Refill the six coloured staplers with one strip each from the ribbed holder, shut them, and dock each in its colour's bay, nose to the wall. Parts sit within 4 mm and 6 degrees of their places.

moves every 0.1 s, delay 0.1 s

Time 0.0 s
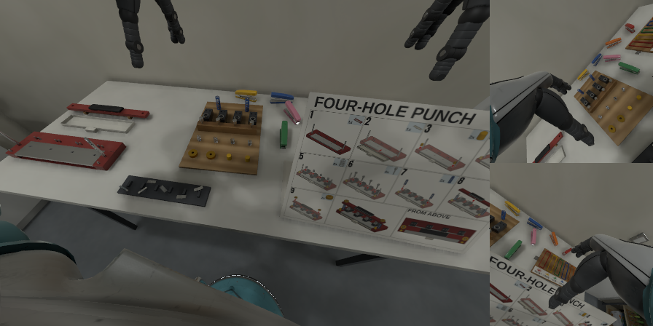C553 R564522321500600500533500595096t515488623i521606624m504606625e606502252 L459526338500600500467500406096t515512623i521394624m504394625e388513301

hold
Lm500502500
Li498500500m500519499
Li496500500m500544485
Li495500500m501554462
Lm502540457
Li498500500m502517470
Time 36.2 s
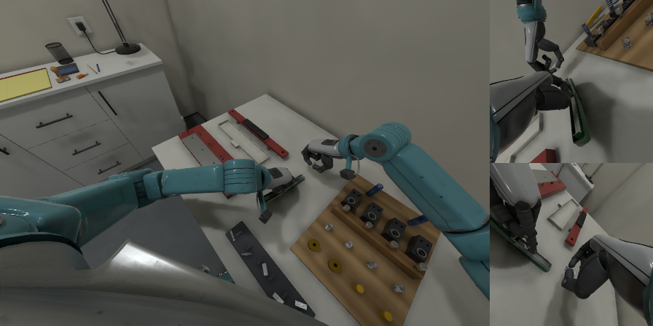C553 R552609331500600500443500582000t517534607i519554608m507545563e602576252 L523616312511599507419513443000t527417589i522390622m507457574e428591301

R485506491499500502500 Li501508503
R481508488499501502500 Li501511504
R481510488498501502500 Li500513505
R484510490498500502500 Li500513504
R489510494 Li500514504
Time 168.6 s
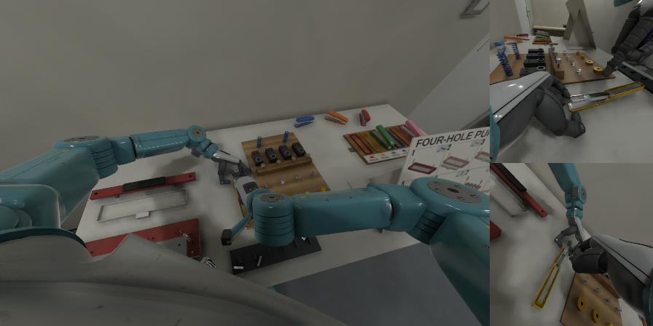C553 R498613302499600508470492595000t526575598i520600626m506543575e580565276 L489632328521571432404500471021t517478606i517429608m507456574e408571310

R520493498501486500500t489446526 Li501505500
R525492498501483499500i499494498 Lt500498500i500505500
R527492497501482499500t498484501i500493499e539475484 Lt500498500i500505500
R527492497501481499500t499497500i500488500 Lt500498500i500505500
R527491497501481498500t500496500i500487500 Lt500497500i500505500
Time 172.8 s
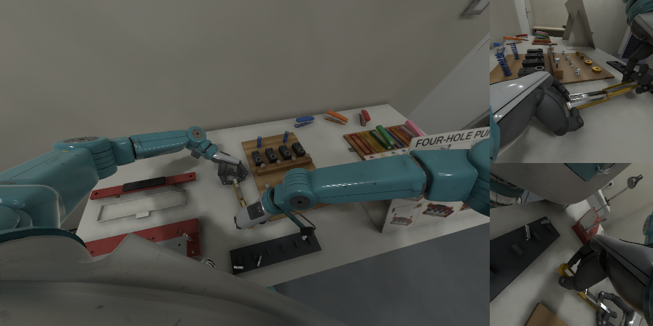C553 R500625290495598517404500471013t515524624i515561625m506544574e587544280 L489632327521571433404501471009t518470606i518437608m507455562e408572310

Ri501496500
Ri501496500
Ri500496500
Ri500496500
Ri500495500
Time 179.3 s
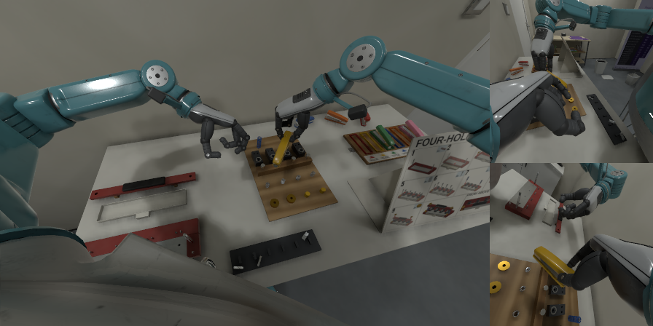C553 R530579338500600500404500527007t520528624i516554625m507545563e596534275 L487574309521571433404500471019t517477606i517429608m506456574e388545306

R544490512500518500500 L502480455
R543486512500518499500 L501475459
R536485510500515499500t498516495i503482492 L501476470
R526487507500511500500e509491491 L500480480
R514492504e505492494 L500489490
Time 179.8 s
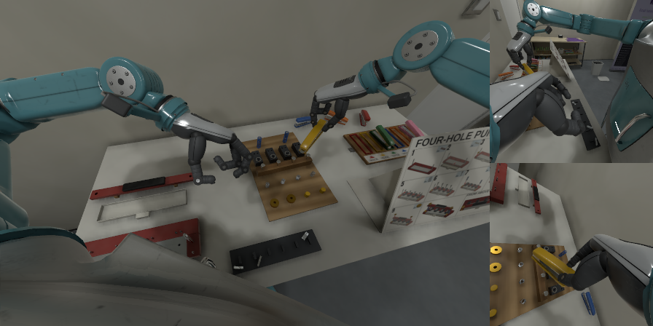C553 R552573343500600500417501555006t517528624i523554626m507545563e604530268 L488563288521571433404500471019t517477606i517429608m506456574e384539303

R504497501500502500500t504516495i495482491
Rt508516496i494482491
L500500501
R500500500t508517495i501484493
hold
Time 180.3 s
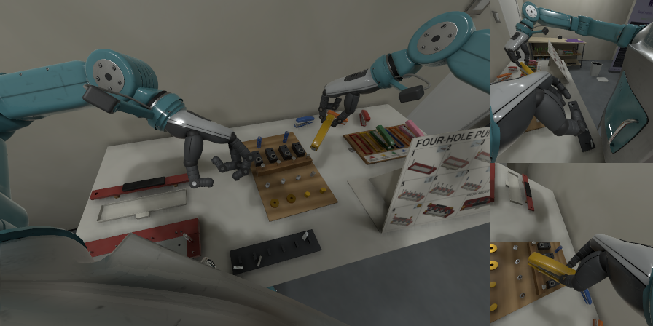C553 R554571344500600500419500558008t518526624i516553625m507545563e605529268 L488561286521571433404500471019t517477606i517429608m506456574e384539303

Rt502519495i503485494
hold
Rt499518495i503484493
hold
Rt499516495i502482492
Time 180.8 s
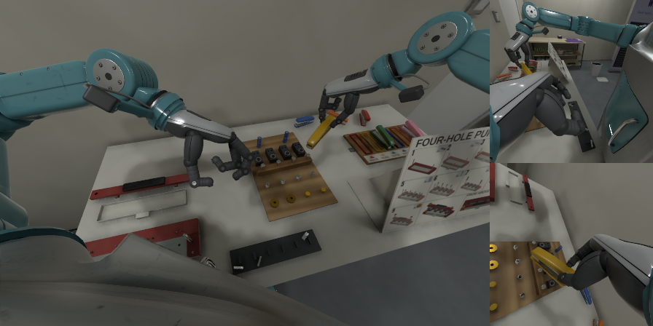C553 R554571344500600500419500558007t519528624i518554626m507545563e605529268 L488561287521571433404500471019t517477606i517429608m506456574e384539303

R500504500
R500511500
R500517500
R500519500
R500516500
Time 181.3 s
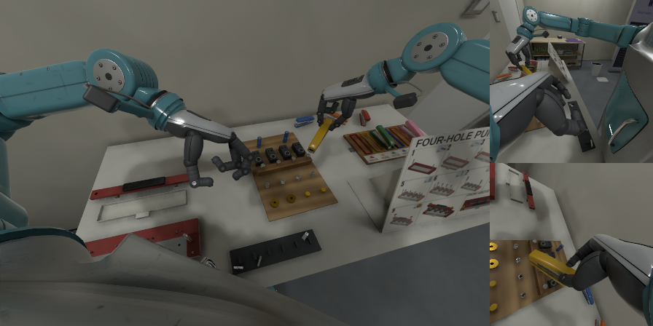C553 R554577344500600500419500558007t517527624i518554626m507545563e605532268 L488561287521571433404500471019t517477606i517429608m506456574e384539303

hold
hold
hold
hold
R500500500
B500498502
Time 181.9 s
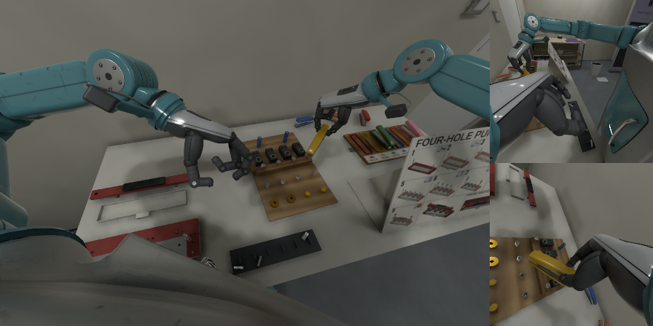C553 R554580344500600500419500558007t517527624i518554626m507545563e605533268 L488561287521571433404500471019t517477606i517429608m506456574e384539303

B501493504
B502487507
B502481510
B502476513
B503471516
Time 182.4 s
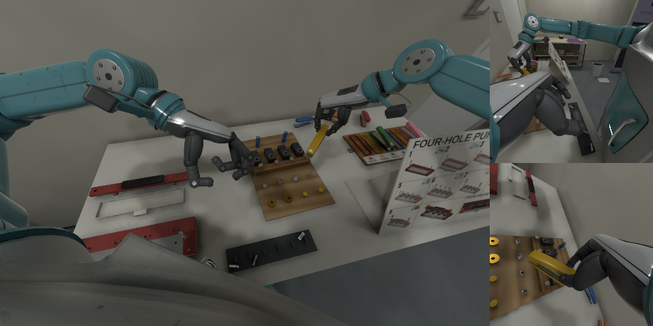C553 R554580344500600500419500558007t517527624i518554626m507545563e606533268 L488561287521571432404500471019t517477606i517429608m506456574e385539302

B504467519
B505462522
B506457525
B506453527
B507449529
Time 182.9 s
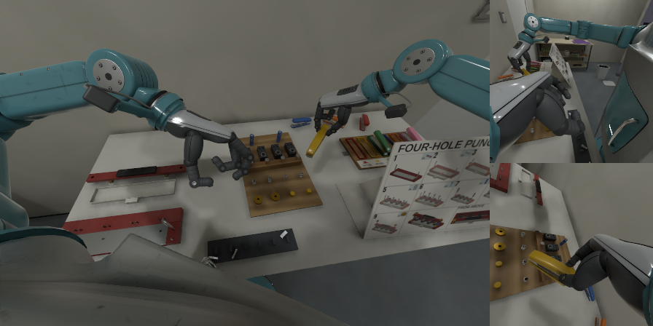C553 R554580344500600500419500558007t517527624i518554626m507545563e607533268 L488561287521571433404500471019t517477606i517429608m506456574e386539301

B507446531
B508443533
B508439534
B509436536
B509434537
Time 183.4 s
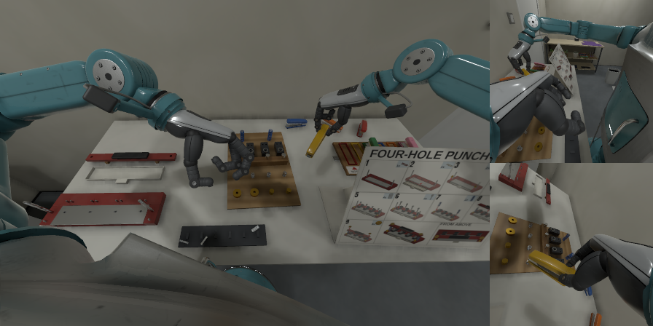C553 R554580344501600500419501558007t517527624i518554626m507545563e608533269 L488561287521571433404500471019t517477606i517429608m506456574e387539301

B509433538
B510431539
B510430540
B510430541
B510430541
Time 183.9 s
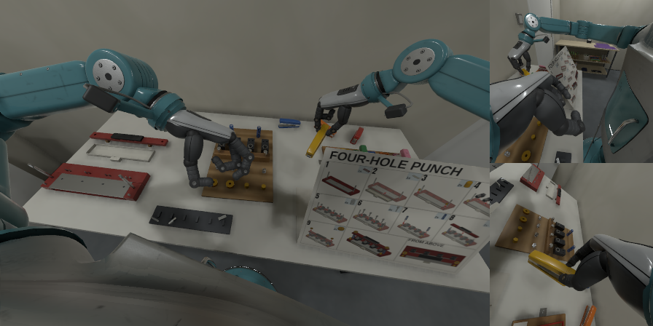C553 R554580344500600500419500558007t517527624i518554626m507545563e608533269 L488561287521571433404500471019t517477606i517429608m506456574e386539300

B510429540
B510430539
B510431539
B510432539
B509434538
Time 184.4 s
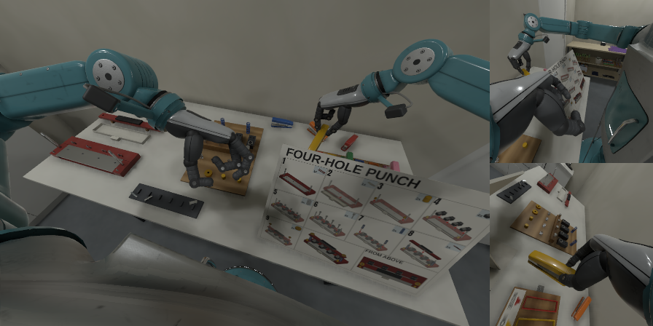C553 R554580344500600500419500558007t517527624i518554626m507545563e608533269 L488561287521571433404500471019t517477606i517429608m506456574e386539301

B508437536
B508440534
B508442533
B507445531
B507449529
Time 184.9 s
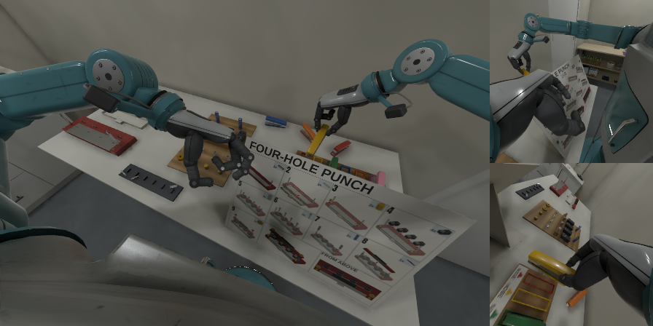C553 R554580344500600500419500558007t517527624i518554626m507545563e607533268 L488561287521571433404500471019t517477606i517429608m506456574e386539301

B506454527
B505458524
B505462521
B504466519
B503471517
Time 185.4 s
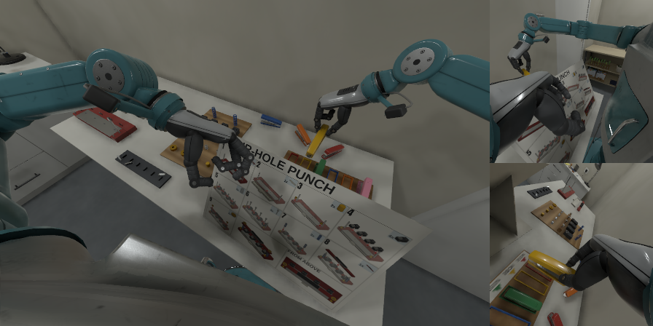C553 R554580344500600500419500558007t517527624i518554626m507545563e606533268 L488561287521571433404500471019t517477606i517429608m506456574e385539302

B503477514
B502482510
B501487507
B501492504
hold
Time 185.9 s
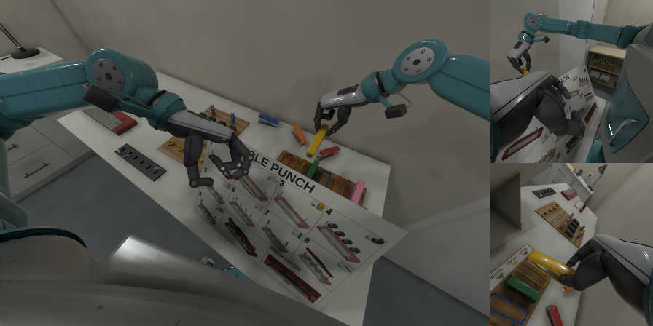C553 R554580344500600500419500558007t517527624i518554626m507545563e605533268 L488561287521571433404500471019t517477606i517429608m506456574e384539303

hold
hold
hold
hold
hold
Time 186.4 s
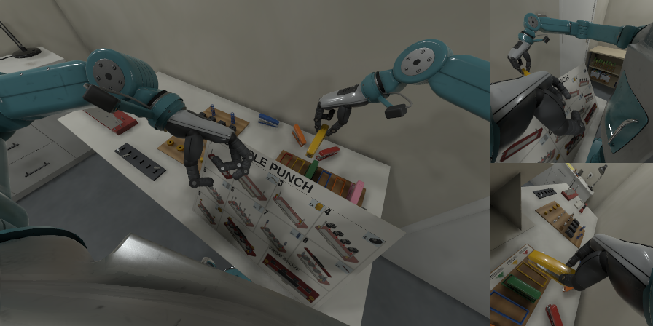C553 R554580344500600500419500558007t517527624i518554626m507545563e605534268 L488561287521571433404500471019t517477606i517429608m506456574e384539303

R498509501
R496520503
R494532505500499500500
R492538506
R493533505
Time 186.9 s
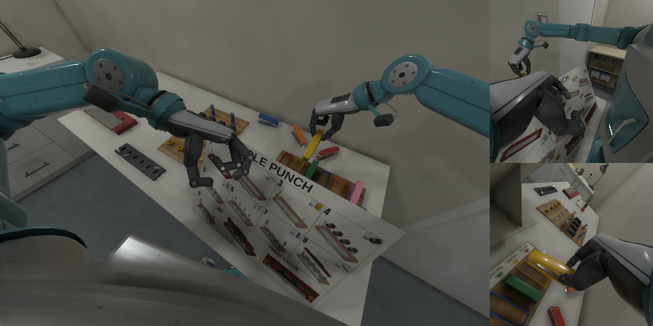C553 R552590345500600500418500557007t517527624i518554625m507545563e602540270 L488561287521571433404500471019t517477606i517429608m506456574e384539303

R495523503
R498512501
R499505501500499500500
hold
hold
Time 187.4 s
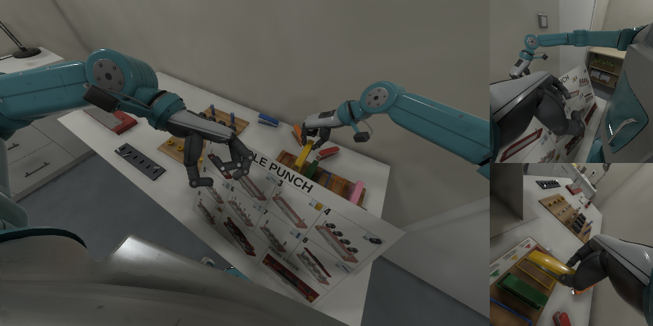C553 R550599347500600500418500557007t517527624i518554625m507545563e600544271 L488561287521571433404500471019t517477606i517429608m506456574e384539303

hold
R498509499e500501500
R496520499e498507500
R493530499500500501500e495514501
R493533499
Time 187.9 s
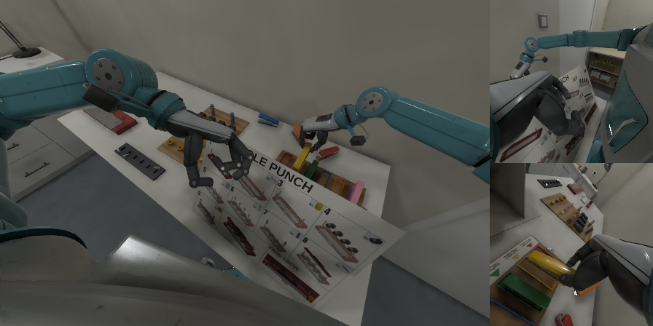C553 R549605347500600500417500557007t517527624i518554625m507545563e599547271 L488561286521571433404500471019t517477606i517429608m506456574e384539303

R496527499
R499518500
R500513501
R501512501
R501512502
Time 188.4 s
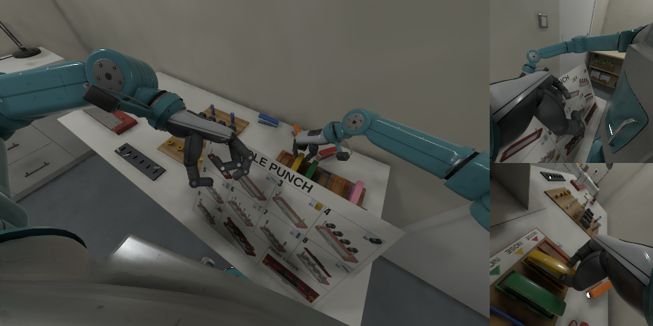C553 R547616347499600500418500557007t517527624i518554625m507545563e597553272 L488561287521571433404500471019t517477606i517429608m506456574e384539303

R501511502
R501507502
R502503503
R502501503
R502501503
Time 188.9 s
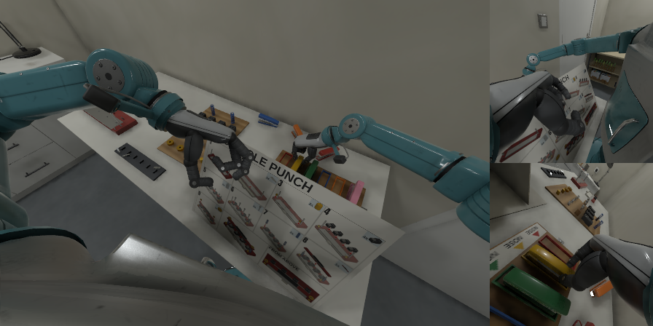C553 R548620348499600500418500557007t517527624i518553625m507545563e595555272 L488561287521571433404500471019t517477606i517429608m506456574e384539303

hold
hold
hold
R501502502501501499500
R501503503
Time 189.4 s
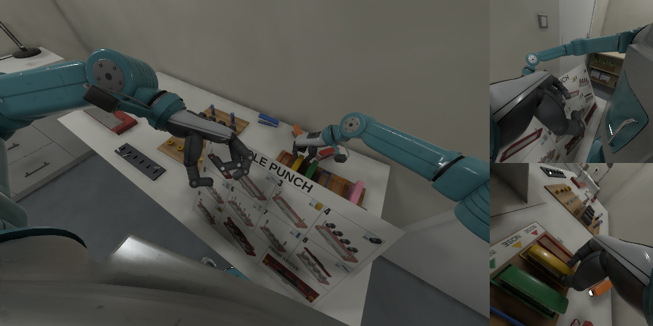C553 R549620349500600500418500557007t517527624i518553625m507545563e595555273 L488561287521571433404500471019t517477606i517429608m506456574e384539303

R501503502
hold
hold
R501500502t501514497i500488495 L500492508501498502500
Rt500505499i500496498 L501484517502496504500
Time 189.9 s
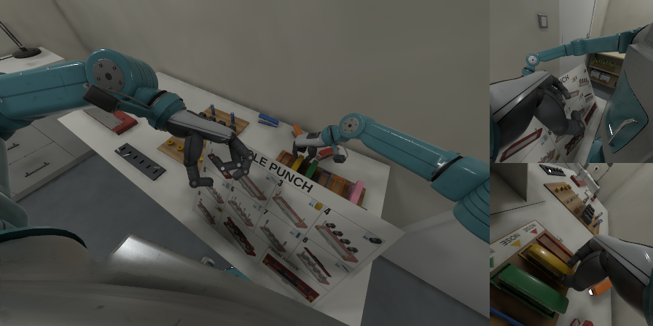C553 R549620349500600500418500557008t517526624i518553625m507545563e595555273 L488559288521571433405499470019t517477606i517429608m506456574e384539304

R501499502t500499500i501500500 L501477528504494507500
R501498501t500499500i501502500 L502474537505492509500
R501494501500500500500t500499500 L502477543506490511500
R500488500t500499500i500503500 L502482546507489511500
R500479500t500495499i500508500m500500502 L502489547508489511500e517484513
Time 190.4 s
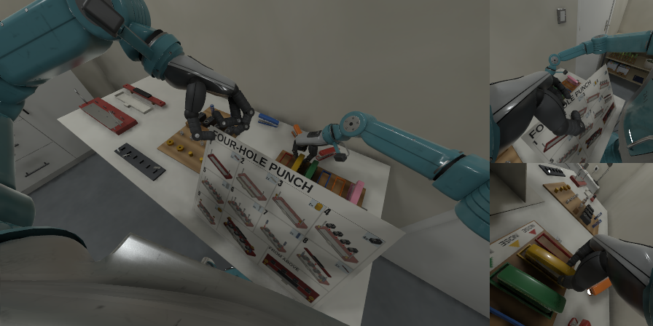C553 R549617349500600500418500557012t518523624i518555625m507545563e595554273 L489548308518581443412488455019t517477606i517429608m506456574e392532310

R500474500t499492500i499516501m500499506 L501495547508489511500
R500476500t498494500i498514500m500498507 L501498548508488510500
R500482500t498499500m500499507e503487501 L502500548508487510500
R500490500t498503500i498503500m500500505 L502503548508487510500
Rt499505500m500501504 L502505548509487509500
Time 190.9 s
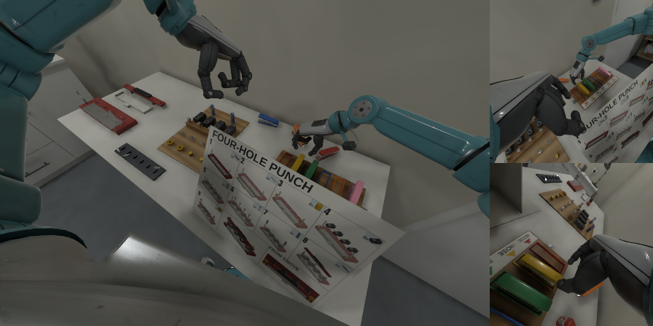C553 R549607349500600501418500557024t515518624i516571625m507543572e598548273 L490547335512590458428480434019t517477606i517429608m506456574e402526317

L502510547509486508500
L502517546509487508500e515496507
L501525543508488507500e512501506
L501531539508489506500e511506506
L501538533507490505500e508511505
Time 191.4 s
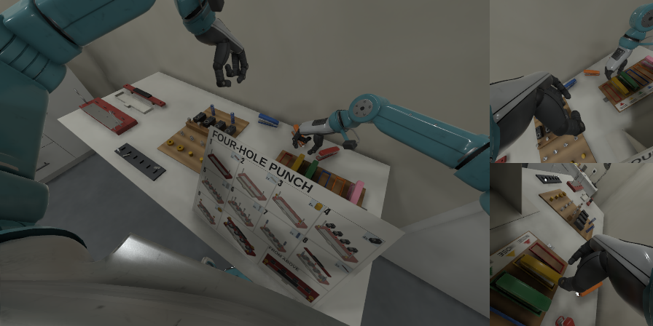C553 R549607349500600500418500557021t515522624i515572626m507544574e598548273 L490557359508596474448482417019t517477606i517429608m506456574e410525321

L501543528506492504500e508513505
L501547522505494503500
L501550517504495502500
L500551514503495501500
L500548513503496501500
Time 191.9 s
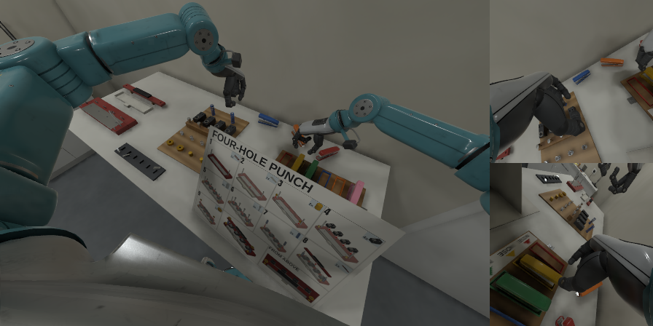C553 R549607349500600500418500557021t515522624i515572626m507544574e598548273 L490581371505598482459486410019t517477606i517429608m506456574e413534323

L501539510503497501500
L501528507502498501500e504509501
L500515503
L500505501
hold
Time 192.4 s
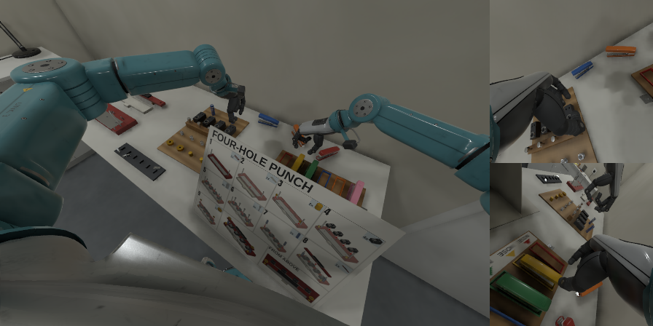C553 R549607349500600500418500557021t515522624i515572626m507544574e598548273 L491594374505599485462488408019t517477606i517429608m506456574e415539323

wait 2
Lt500502504i499497506
Lt500511513i497486514
Lt500524517i498474515
Lt499530512i500472508
Lt500523504
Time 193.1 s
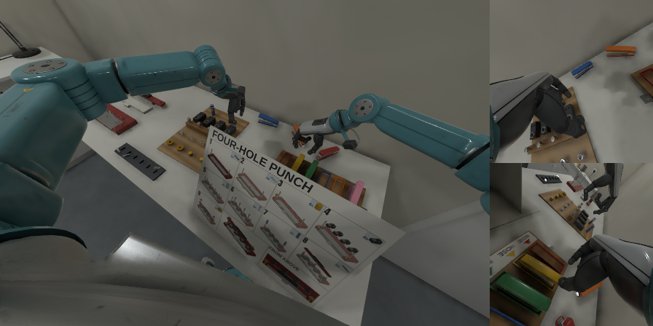C553 R549607349500600500418500557021t515522624i515572626m507544574e598548273 L491594374505599485462488408048t517494623i514407624m506456574e415539323

Lt498511499i501492499
Lt498505499
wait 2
Rt500499500i500501500
Rt500494501i500508501
Rt500482502i500519501
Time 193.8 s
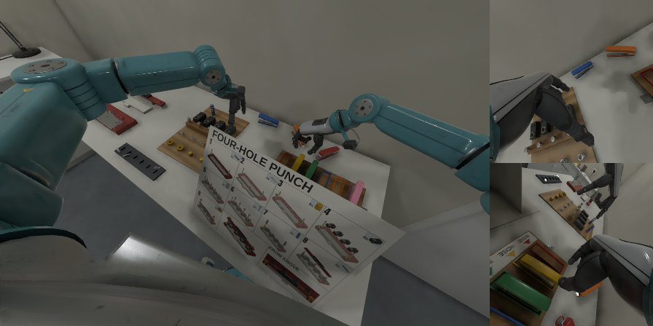C553 R549607349500600500418500557022t515521624i515573626m507544574e598548273 L491594374505599485462488408072t515513623i515394623m506456574e415539323

Rt500473500i500526499
Rt500473497i500524497
Rt500483497
hold
hold
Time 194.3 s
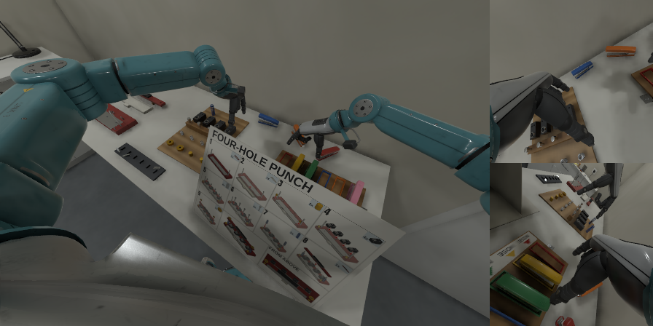C553 R549607349500600500418500557071t515488623i515605624m507544574e598548273 L491594374505599485462488408072t515513623i515394623m506456574e415539323

hold
hold
B502505494
B507516480
L499501501 B515529463
B521540449
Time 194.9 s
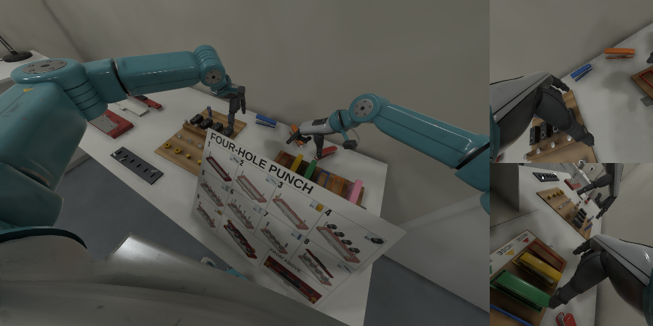C553 R549607349500600501418500557072t515488623i515605624m507544574e597548273 L491594374504599485462488408073t515513623i515394623m506456574e415539324

B524545442
B523544442
B520538450
B514527464
B506513482
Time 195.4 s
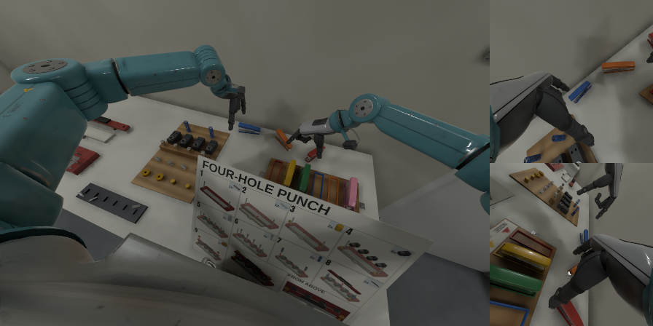C553 R549607349500600500418500557072t515488623i515605624m507544574e598548272 L491594374505599485462487408073t515513623i515394623m506456574e415539323

hold
hold
hold
hold
hold
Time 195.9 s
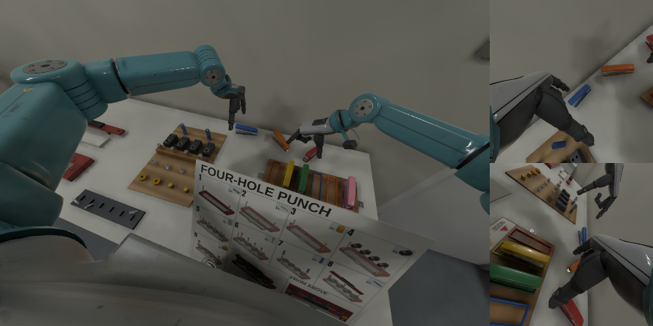C553 R549607349500600500418500557072t515488623i515605624m507544574e598548272 L491594374505599485462488408073t515513623i515394623m506456574e415539323

hold
hold
Rt500502501i500493502 L500504511502497501500t500493502i500509502
Rt500508501i500487501 L500509523504493502500t500487502i500515502
Rt500512501i500485498 L501514535507489503500t500485501i500517501
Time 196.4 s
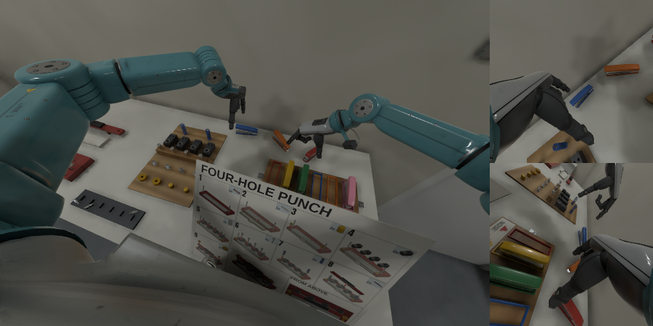C553 R549607349500600500418500557066t515490624i515597626m507544574e598548273 L491596379504599488467490406062t515506625i515403625m506456574e418540324

Rt500513501i500489494 L502516542509487504500t500489500i500513500
Ri500490487 L502514536508489503500t500491499i500512500
Ri501489485 L501510526506492502500t500489500i500513500
Rt500501497i501490489 L499505515504495501500t500488500i500510500
Rt500505493i500497495 L500502507t500489500i500505500
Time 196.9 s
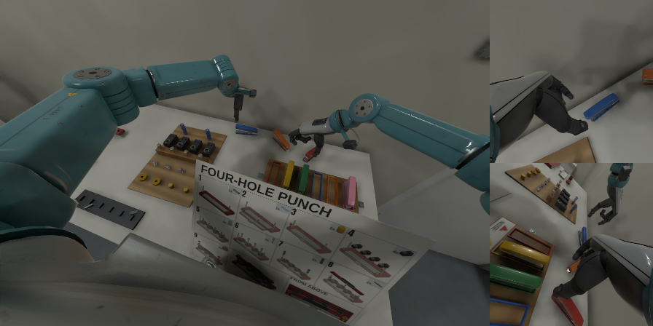C553 R549607349500600500418500557041t515504625i516577609m507544574e598548273 L491602396500600499484499401032t515487625i515424625m506456574e430544326

Rt500510485i500498499 Lt500499500i500502500
Rt500511484i500497500 Lt501495499i501509499m500500498
Rt501510488 Lt500498500i500501500m500501500
Rt500499501 Li500501500
Rt500502500i501495499m500500499 Lt499498500i499496500m500500501
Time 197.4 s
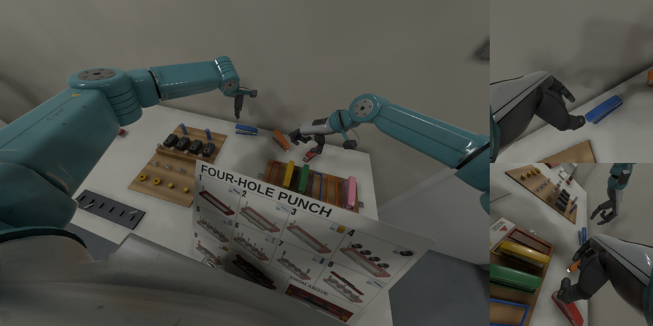C553 R549607349500600500418500557026t516517608i517573608m507544574e598548273 L491602396500600500484500401023t515481624i516429625m506457574e430544326

Rt500502498i500499500m500499500 Lt500499500
Rt500503498i500497499m500499499 Lt500499500
Rt501507497i501495498m500500497
Rt501502499i500502500m500500501 L500506500
L500516500
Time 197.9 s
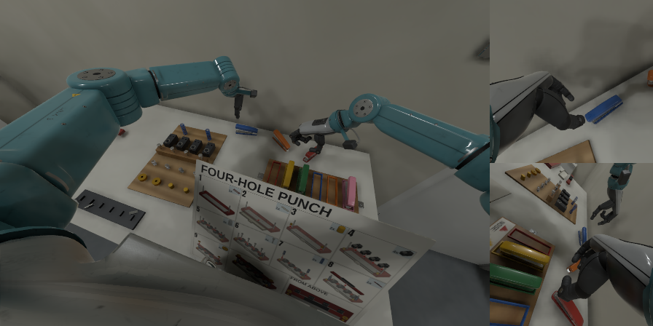C553 R549607349500600500418500557018t517522606i517568606m507543572e598548273 L491603396500600500484500401023t515480624i515427625m506456574e430544326

L501527499500499501500e506509499
L502534499501499501500
L502533499
L500527499
L500519500
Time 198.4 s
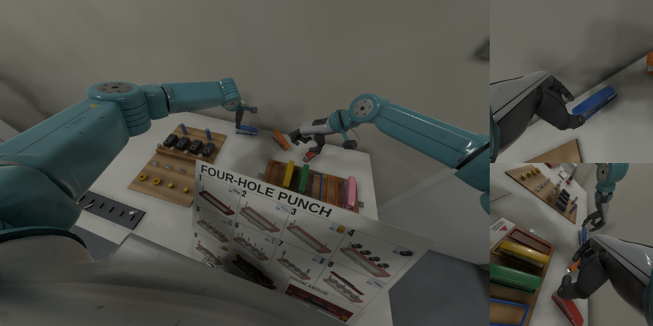C553 R549607349500600500418500557022t517521606i517572607m507543575e598548273 L492619396500600500485500401023t515480624i515427625m506456574e434551326

L500510500
L500503500
L500501500
hold
hold
Lt500498500i500501500
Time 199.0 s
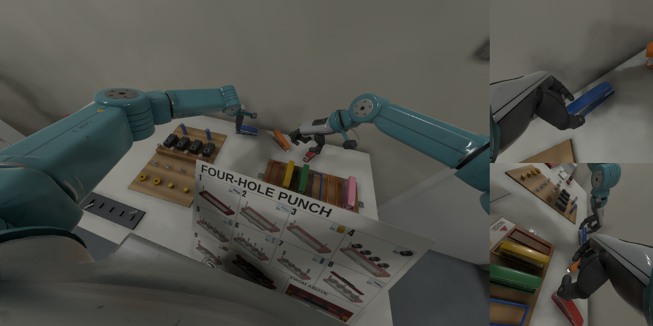C553 R549607349500600500418500557022t517521606i517572607m507543575e598548273 L492622396500600500485500401023t515479624i515427625m506456574e435553325

Lt500495500i500504500
hold
Lt500496500i500504500
Lt500496500i500504500
Lt500496500i500504500
Lt500496500i500504500
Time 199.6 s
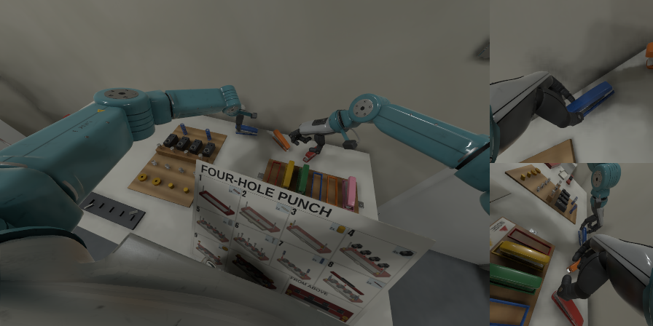C553 R549607349500600500418500557022t517521606i517572607m507543575e598548273 L492622396500600500485500401013t515473624i515433625m506456574e435553325

Lt500496500i500504500
Lt500496500i500504500
Lt500496500i500504500
Lt499496500i500504500
Lt500496500i500499500
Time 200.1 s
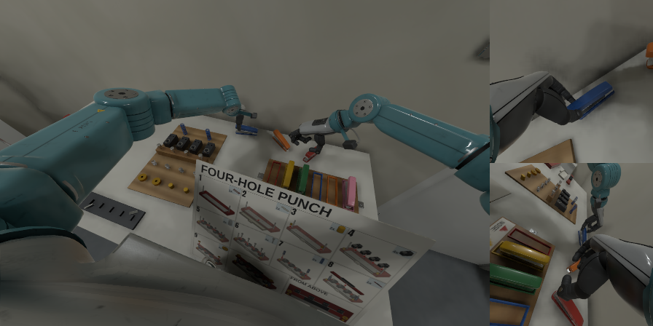C553 R549607349500600500418500557022t517521606i517572607m507543575e598548273 L492621396500600500485500401006t515467625i515437626m506456574e435553325

Lt500495498i501505498m500500499
Lt501489496i502512496m500500497
L500499500t502484494i503519494
R502497497498501502500 L500489499i503517494m500500497
R504492494496502505500 L501477499t502484494m500500497
R507488491494504508500 L506469494500505500500m500500497
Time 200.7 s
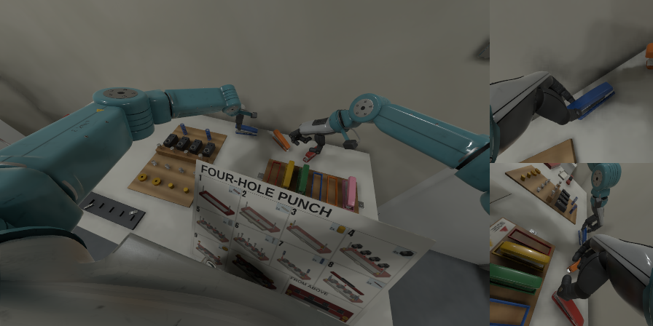C553 R549606348498600498419499558022t517521606i517572607m507543575e599547272 L492618395500600500485500401003t515466624i516439625m507456571e433551326

R509485488492506510500 L511468487500512500500m500500497e488481502
R511483486491506511500 L514475483500516500500
R511483485491506511500 L517482480499518500500m500500497
R510483486490506511500 L518487479499519500500
R510483487490505510500 L518487479499519500500m500500497
